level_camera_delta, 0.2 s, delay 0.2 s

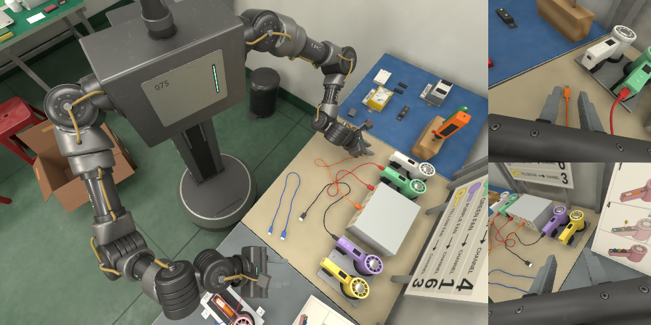R 87 673 11, 81 59 -1, -1 -1 -100, 43. L 500 843 478, 82 58 0, 0 0 -100, 28. Base. Camera 894, -2 89 45, 100 2 0

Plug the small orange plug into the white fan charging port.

R500500500 L518522499500501499500 B500500500
